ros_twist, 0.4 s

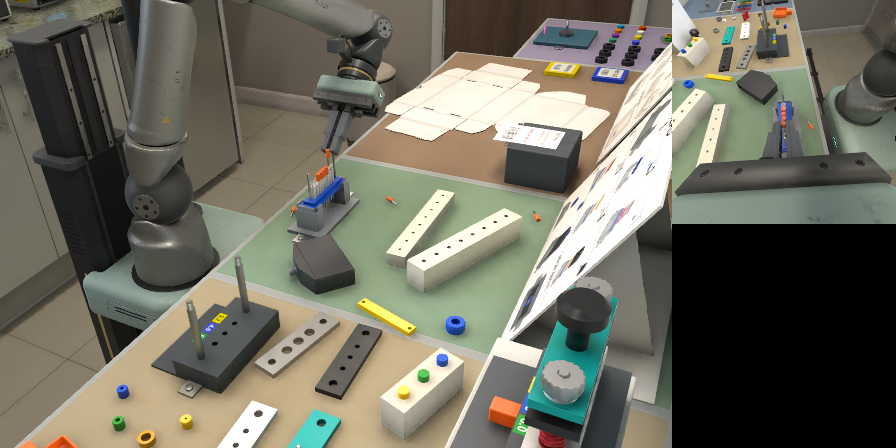R 310 149 121, -1 -75 -66, -100 1 0, 6. Camera 824 -751 623, -42 73 -54, 88 46 -6

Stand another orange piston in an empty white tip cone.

twist: {linear: {x: 0.001, y: -0.001, z: -0.013}, angular: {x: -0.01, y: 0.00, z: 0.00}}
gripper: {position: 0.000}
